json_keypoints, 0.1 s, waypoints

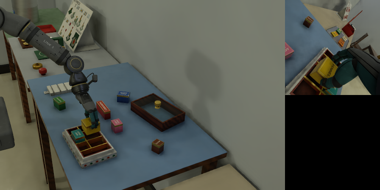R 444 -202 91, 0 0 -100, 6 -100 0, 47, tips 13 8 104, 20 68 105, 5 68 105. Base. Camera 153 -1139 771, 41 76 -50, 89 -46 3
{"arm": {"points": [443.4, -202.4, 211.4, 441.7, -168.8, 91.4, 445.6, -235.9, 91.4], "thumb": [12.7, 8.0, 104.4], "index": [19.6, 67.8, 105.3], "middle": [5.4, 67.9, 105.4]}, "base": [0.0, 0.0, 0.000]}

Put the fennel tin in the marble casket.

{"arm": {"points": [443.2, -202.6, 193.7, 442.1, -176.3, 73.7, 445.2, -228.6, 73.7], "thumb": [13.7, 21.7, 103.7], "index": [19.0, 60.4, 104.5], "middle": [5.2, 61.5, 104.1]}, "base": [0.4, 0.8, 0.000]}
